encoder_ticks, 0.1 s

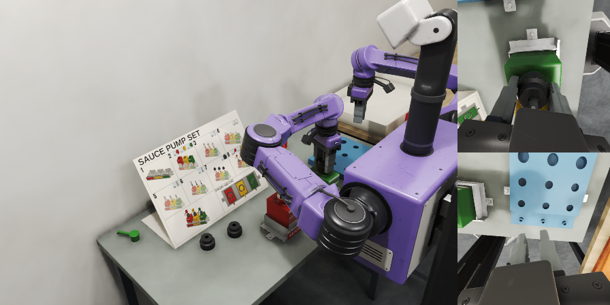R joints 139 85 58 124 -32 -128 70, 385 -350 220, 0 0 -100, 26 -97 0, 20. L joints 102 -7 82 84 -47 -99 14, 382 -148 132, 0 0 -100, -96 28 0, 45. Torso joints 717. Base. Camera -245 817 925, 63 -56 -54, -69 -72 -7
3633,3020,2707,3461,1687,596,2839,20,3203,1972,2985,3007,1511,919,2202,45,717,0,0,2048

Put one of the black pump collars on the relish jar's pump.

3632,3020,2707,3461,1686,597,2839,20,3135,1979,3043,3010,1470,842,1879,39,717,0,0,2048
